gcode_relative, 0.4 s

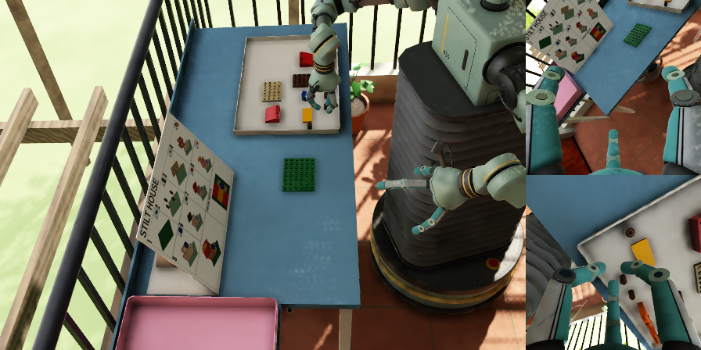R 406 -195 70, 0 0 -100, 26 -96 0, 26, tips 0 -21 146, 18 11 147, -18 10 147. L 387 366 279, 57 -51 -64, -68 -73 -2, 142, tips 0 82 147, 71 -41 147, -71 -41 147. Base. Camera 805 1111 1332, -9 -65 -76, -97 23 -9

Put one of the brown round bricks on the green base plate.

T1 G91 G1 X24.9 Y8.6 Z-1.4 A-0.1 B0.2 C13.0 S26.7
